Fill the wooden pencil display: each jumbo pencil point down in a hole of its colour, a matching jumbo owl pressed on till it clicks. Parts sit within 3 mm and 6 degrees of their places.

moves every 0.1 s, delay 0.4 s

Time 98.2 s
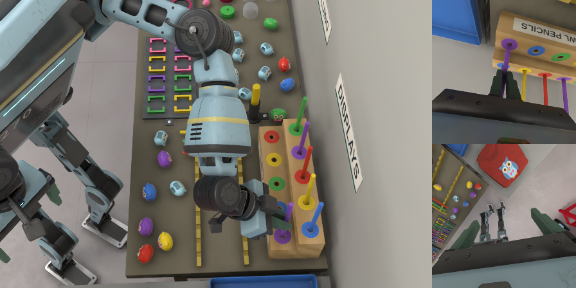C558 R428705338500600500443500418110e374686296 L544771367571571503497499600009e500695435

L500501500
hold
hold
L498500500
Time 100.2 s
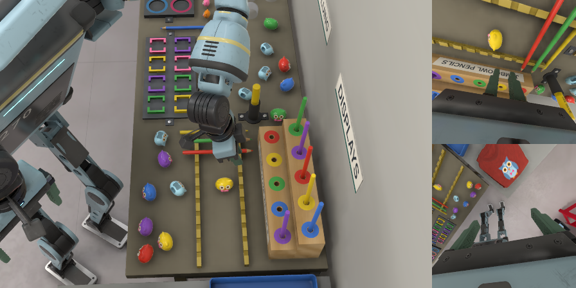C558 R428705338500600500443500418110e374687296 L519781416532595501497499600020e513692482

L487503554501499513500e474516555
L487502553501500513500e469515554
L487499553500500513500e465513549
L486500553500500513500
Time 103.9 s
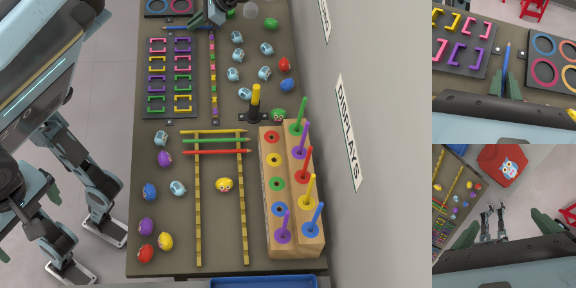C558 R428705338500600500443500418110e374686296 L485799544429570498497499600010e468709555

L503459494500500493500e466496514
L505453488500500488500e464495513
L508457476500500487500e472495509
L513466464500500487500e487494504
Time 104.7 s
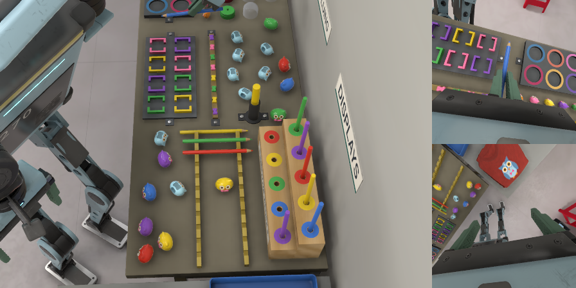C558 R428705338500600500443500418110e374686296 L487778538441580499497499600009e452706561

L518496447499500486500
L518496446500500486500
L519495446500500486500
L519495447500500487500
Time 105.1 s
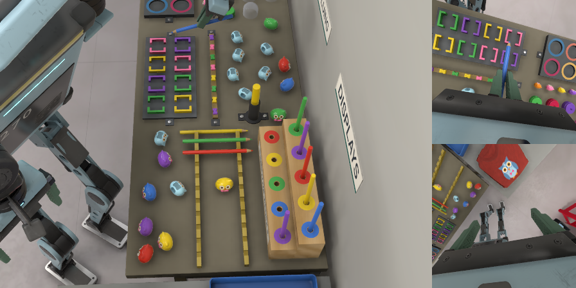C558 R428705338500600500443500418110e374686296 L495772516459591500497498600009e457705560

L519496448500500486500
L518496448500500486500
L518494447499500486500
L519494447499500486500e538500464
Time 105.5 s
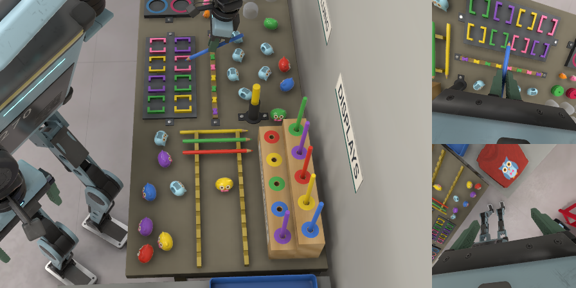C558 R428705338500600500443500418110e374686296 L503770493480598501497499600009e470706554

L519495447500500486500
L519494447500500486500
L517494448500500486500
L518494448500500486500
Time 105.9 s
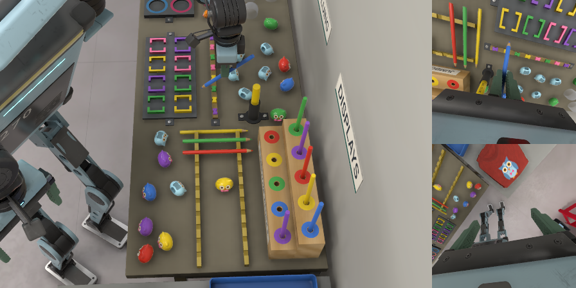C558 R428705338500600500443500418110e374686296 L512768469501600501497499600009e487708541

L518494447500500486500e524497448
L518494447500500486500e520495445
L519495447500500486500e515494445
L518496448500500486500e511495445
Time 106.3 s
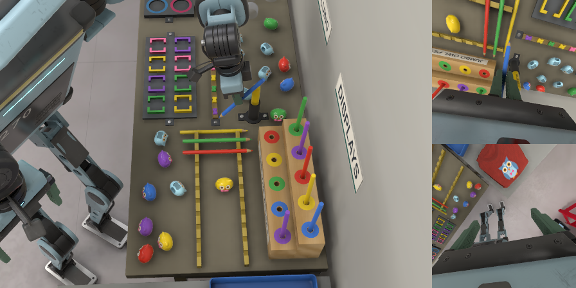C558 R428705338500600500443500418110e374686296 L520765446522598502497499600009e503708521

L518495447500500485500
L518497448500500486500
L518496447500500486500
L517498449500501486500
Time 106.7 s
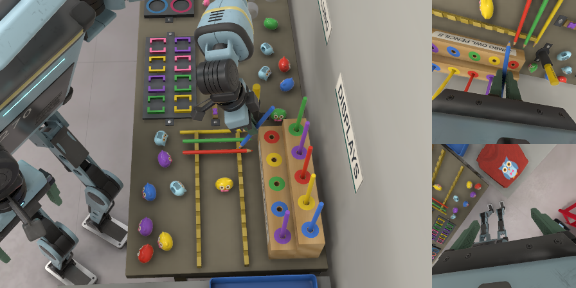C558 R428705338500600500443500418110e374686296 L529763422542591502497499600009e512706497

L515499458500501488500
L511500469500500491500
L506500484
hold
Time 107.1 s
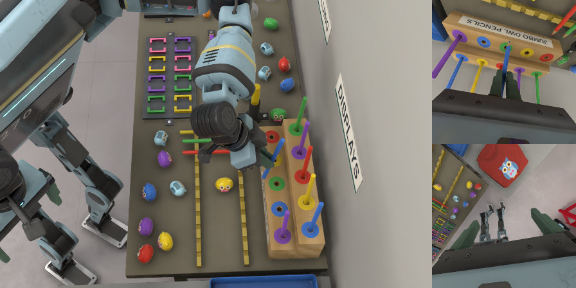C558 R428705338500600500443500418110e374686296 L537762399560580503496499600009e514706472

L501500501
hold
L500502500
L500510500
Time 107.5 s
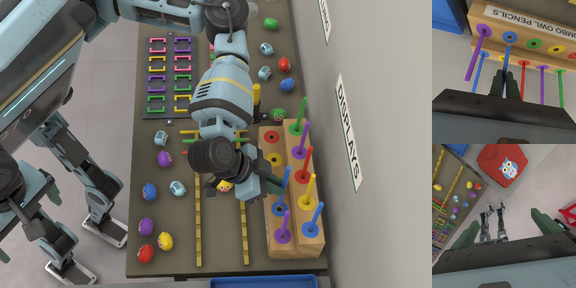C558 R428705338500600500443500418110e374686296 L541761384570571503496499600009e511707458

L501519500
L501526500
L500528500
L499526500
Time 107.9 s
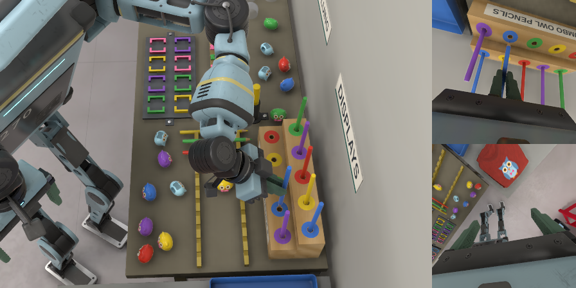C558 R428705338500600500443500418110e374686296 L542761384570571503497500600009e511707458

L500521500
L500512500
L500505500500500500512
hold
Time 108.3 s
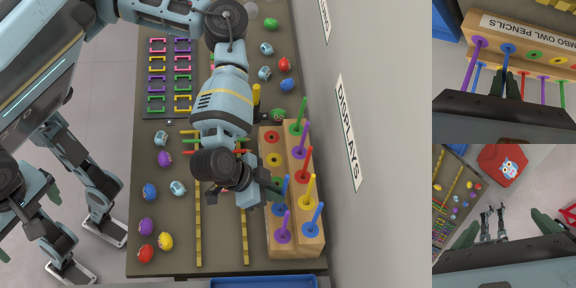C558 R428705338500600500443500418110e374686296 L542772384570571503497499600009e510713457

hold
hold
L498500500499499500500
L488500500496496500500
